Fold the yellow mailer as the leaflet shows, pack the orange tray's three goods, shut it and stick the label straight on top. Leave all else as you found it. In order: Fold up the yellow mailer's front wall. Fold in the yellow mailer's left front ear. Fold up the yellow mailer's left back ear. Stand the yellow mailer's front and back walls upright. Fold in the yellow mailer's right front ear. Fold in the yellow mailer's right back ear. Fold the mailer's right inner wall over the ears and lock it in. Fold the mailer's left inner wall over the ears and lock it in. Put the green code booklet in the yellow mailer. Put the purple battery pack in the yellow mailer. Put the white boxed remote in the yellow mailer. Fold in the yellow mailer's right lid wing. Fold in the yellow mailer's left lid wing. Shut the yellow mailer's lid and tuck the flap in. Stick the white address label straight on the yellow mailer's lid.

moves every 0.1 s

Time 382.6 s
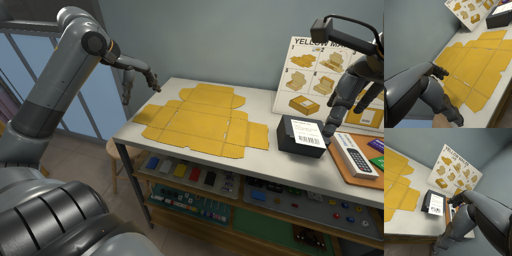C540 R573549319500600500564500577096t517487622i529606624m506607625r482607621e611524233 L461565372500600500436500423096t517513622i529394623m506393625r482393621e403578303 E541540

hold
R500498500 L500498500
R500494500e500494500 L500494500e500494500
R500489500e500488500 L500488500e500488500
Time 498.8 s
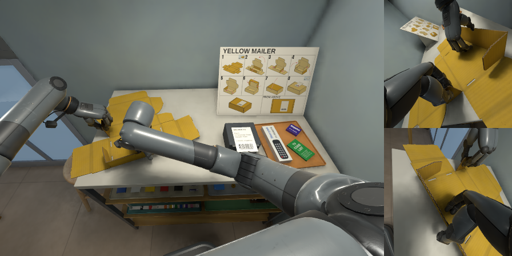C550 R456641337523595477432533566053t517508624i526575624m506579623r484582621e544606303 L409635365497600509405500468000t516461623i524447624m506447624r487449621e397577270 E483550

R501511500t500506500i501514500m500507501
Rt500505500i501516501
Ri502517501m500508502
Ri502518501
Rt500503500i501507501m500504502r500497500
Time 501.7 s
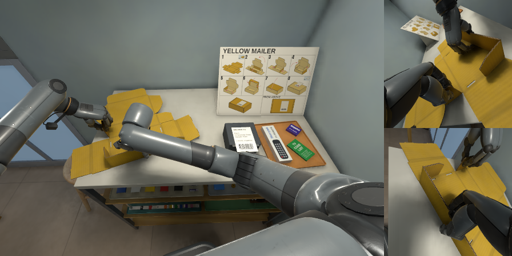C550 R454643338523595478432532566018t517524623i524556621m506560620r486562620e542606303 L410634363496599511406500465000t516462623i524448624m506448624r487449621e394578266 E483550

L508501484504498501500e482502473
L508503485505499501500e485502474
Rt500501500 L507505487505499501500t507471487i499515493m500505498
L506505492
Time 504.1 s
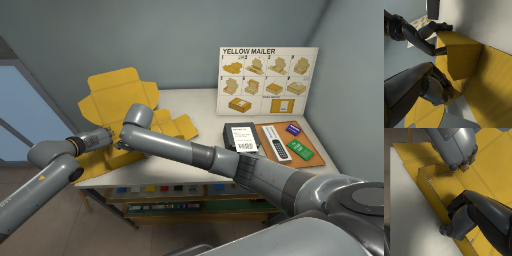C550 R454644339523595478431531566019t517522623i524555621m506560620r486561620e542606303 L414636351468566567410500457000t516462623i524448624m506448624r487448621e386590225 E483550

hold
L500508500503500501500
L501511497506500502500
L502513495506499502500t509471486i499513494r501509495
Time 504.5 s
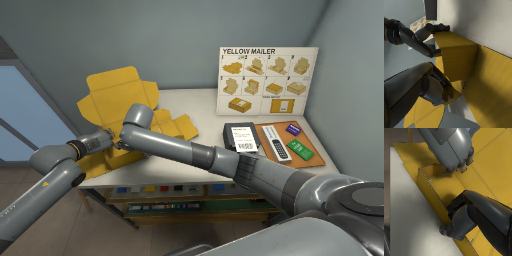C550 R454644339523595478431531566019t517522623i524555621m506560620r486561620e542606303 L414636350466561572410500457000t516462623i524448624m506448624r487448621e387593223 E483550

L503515494504499502500
L503517493499499499500
L503518493494499497500r500507496
L502519494491499495500
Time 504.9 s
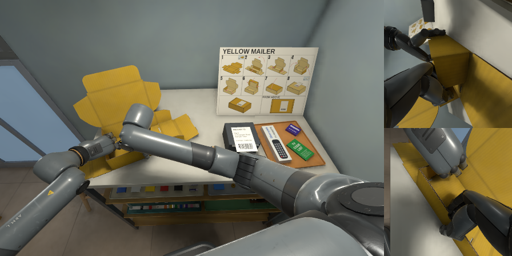C550 R454644339523595478431531566019t517522623i524556621m506560620r486561620e542606303 L416639347465561571410499457000t516462623i524448624m506448624r487449620e390596219 E483550

L501517496491499495500
Lr500505497
L499511500496500497500
hold
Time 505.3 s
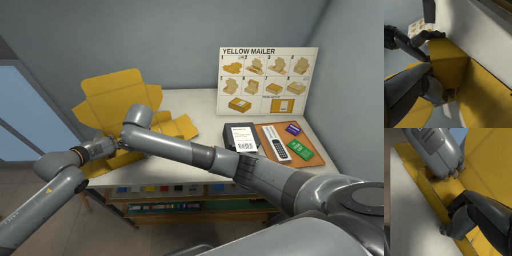C550 R454644339523595478431531566019t517522623i524556621m506560620r486561620e542606303 L416641346467565569410500457000t516461623i524448624m506448624r487448619e388594220 E483550

Lr500503498
L498510500498499499500
L498512500500499500500
L498515500502499500500i499514493r500502499
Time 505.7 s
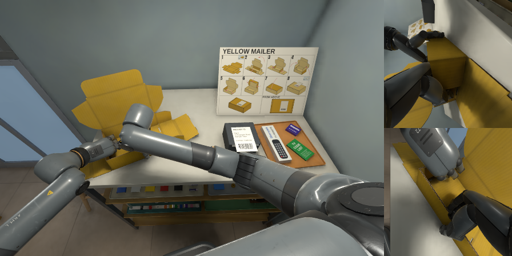C550 R454644339523595478431531566019t517522623i524556621m506560620r486561620e542606303 L416642346466563570410500457000t516461623i524447625m506447624r487448618e389595220 E483550

L497517500503499501500
R502513503m500510504 L497517502502499501500
R502505503t500498501i501515504m500512504r499507501 L496516502t504472487i499517492m500508496r500499501
R502495503t500492500i502519503m500516504r499515501
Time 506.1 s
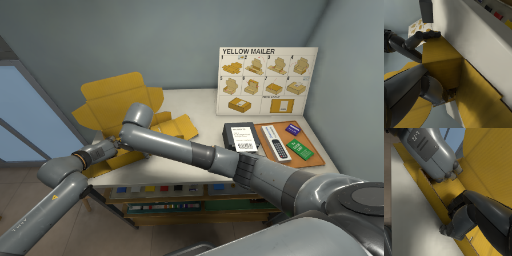C550 R454642338524594477432533566025t517522624i525561623m506566622r486566621e542606304 L416643346465560572410500457000t516460623i524447624m506447624r487446619e391598218 E483550

R500485504t500488500i502524502m500519503r498518500
R499477503t500490500i502519501m500514501r499514500 L496515502500500500500
R498473502i501509500r499508500e499489513
R499473502m500503500e501488513
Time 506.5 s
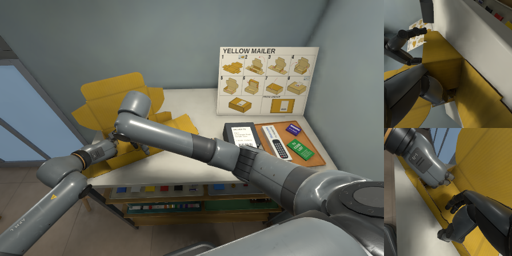C550 R455631338524594477432533566055t517511624i527583625m506583624r484582621e542603306 L417642346466561572410501457000t516460623i524447625m506447624r487446620e391598218 E483550

R505477504501498502500
R511483504504496505500
R520490504507495508500
R528494506509493510500
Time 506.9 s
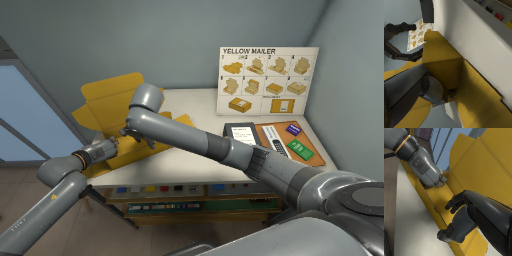C550 R462624339516598486426521563056t517511624i527583624m506583624r484583621e550603307 L417643346466561572410501457000t516460623i524447625m506447624r487446620e391598218 E483550

R534497510509493511500
R538498515508494510500
R538500520506497508500
R536504522504499505500
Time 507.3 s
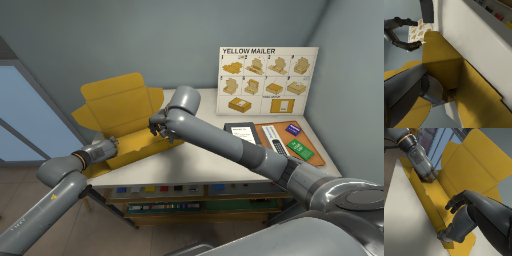C550 R478623346502600499419502559056t517511624i527583624m506583624r484583621e570607300 L417643346466561572410501457000t516460623i524447625m506447624r487446620e391598218 E483550

R526515521502500503500
R515524517
R508527514500500500500
R504524511
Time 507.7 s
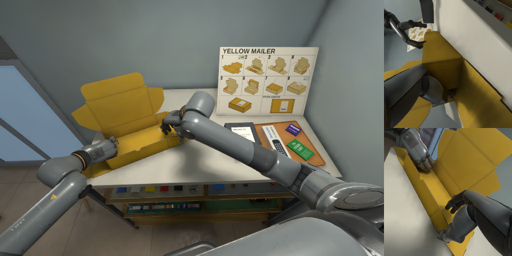C550 R485632352500600500419500559056t517511624i527583624m506583624r484583621e578607295 L417643346466561572410501457000t516460623i524447625m506447624r487446620e391597218 E483550

R501515507
hold
hold
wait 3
R497503504
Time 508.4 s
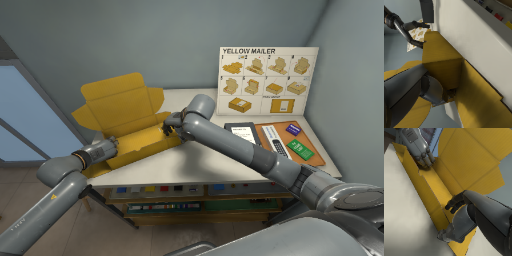C550 R485634352500600500419500559056t517511624i527583624m506583624r484583621e579608294 L417643346466561572410501457000t516460623i524447625m506447624r487446620e391598218 E483550

hold
R498503504
hold
hold
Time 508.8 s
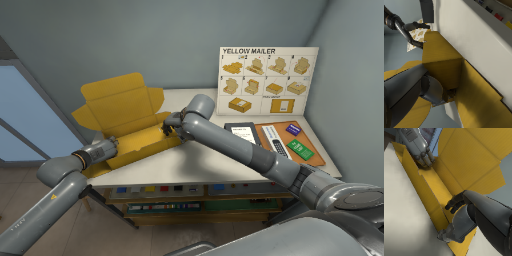C550 R485634353500600500419500559056t517511624i527583624m506583624r484583621e578608294 L417643346466561572410501457000t516460623i524447625m506447624r487446620e391598218 E483550

hold
R492503512
R485505522
R475505527
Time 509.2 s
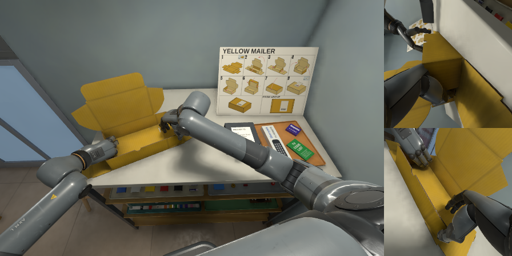C550 R481635359500600500419500559057t517510624i527583624m506583624r484583621e575607297 L417643346466561572410501457000t516460623i524447625m506447624r487446620e391598218 E483550

R467504526
R460502515
R459502501
R463502487
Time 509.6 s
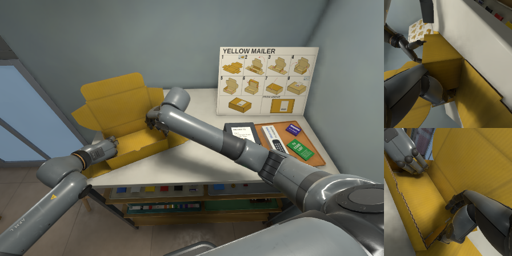C550 R465636362500600500419500559058t516508624i527583624m506583624r484583621e561605304 L417643346466561572410501457000t516460623i524447625m506447624r487446620e391597218 E483550

R470501477t501503499
R481502474
R491502480t501502500
R499502498
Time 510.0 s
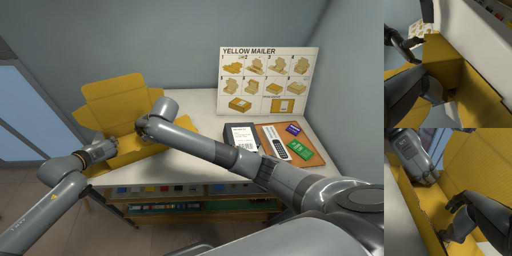C550 R458635352500600500419500559054t516512623i527583624m506583624r484583621e557608301 L417643346466561572410501457000t516460623i524447625m506447624r487446620e391598218 E483550

R505501517
R513501529t501499500 L495514501
R520501531t501499500
R531501530500502500500
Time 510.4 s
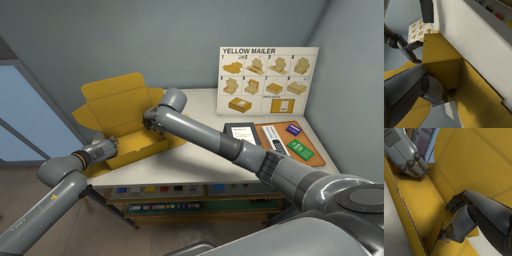C550 R466635362500600500419500559055t517512623i527583624m506583624r484582621e559606304 L417643346466561572410501457000t515460623i524447625m506447624r487446620e391598218 E483550

R540501527500504500500t500499500
R544501528499506500500
R543501528499507500500r500501500
R536501525500507500500
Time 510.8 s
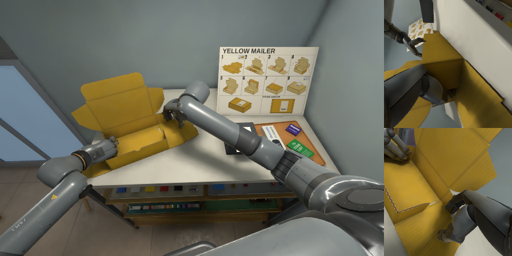C550 R485635374499600500425499566055t517511623i527583624m506583624r484583621e569604303 L417643346466561572410501457000t515460623i524447625m506447624r487445620e391598217 E483550

R527501523500507499500
R512501524500508499500
R496502525500508500500
R487503522500507500500
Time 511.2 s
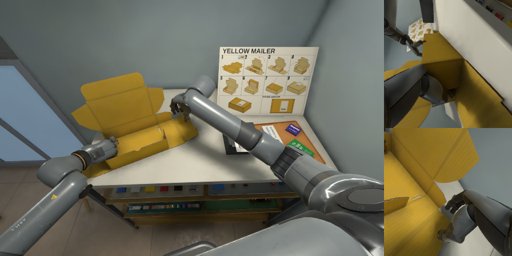C550 R489635383499600500433499574056t517511623i527583624m506583624r484583621e569603305 L417643346466561572410501457000t515460623i524447625m506447624r487445620e391598217 E483550

R484502515500505499500
R483502503500503499500
R483503491500503500500
R488502480500506500500
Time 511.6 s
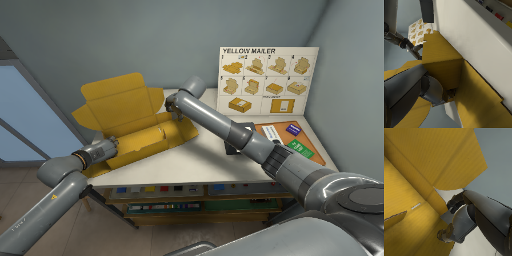C550 R482635382500600500438500578056t517511623i527583624m506583624r484583621e564603306 L417643346466561571410501457000t515460623i524447625m506447624r487445620e391598217 E483550

R493503471500509500500
R493503464500507500500
R491503464
R492503478499500499500
